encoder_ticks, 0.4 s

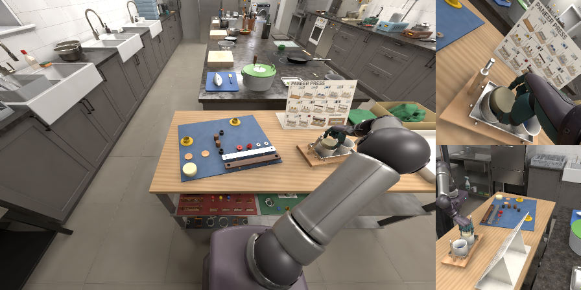R joints 54 48 4 60 35 56 -75, 541 -436 954, 0 0 -100, 99 13 0, 38, tips 16 10 124, 15 83 125, 6 44 67, -10 41 60, -21 40 54. Torso joints 626. Base. Head 0 48. Camera 21 151 1511, 67 0 -74, 0 -100 0
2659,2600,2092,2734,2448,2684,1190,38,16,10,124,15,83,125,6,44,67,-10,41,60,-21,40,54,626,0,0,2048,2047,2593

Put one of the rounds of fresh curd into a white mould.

2659,2600,2093,2735,2449,2682,1188,46,16,4,124,15,89,125,6,44,67,-10,41,60,-21,40,54,626,0,0,2048,2046,2593
